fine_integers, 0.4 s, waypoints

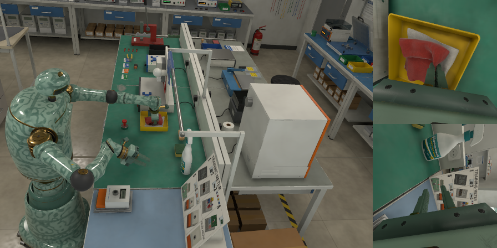R 578 -198 969, 87 0 -50, 50 -2 87, 30. L 652 345 840, 7 28 -96, 1 -96 -28, 4. Base. Camera 538 -1417 2107, 15 80 -58, 99 -12 9
57843,-19801,96935,15962,15715,9262,3011,65222,34505,84038,-28579,-50,-1046,375,0,0,0

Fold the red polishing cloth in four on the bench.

57822,-19810,96981,15962,15715,9265,3011,65174,34108,84038,-28580,-15,-1022,512,-7,-10,-4
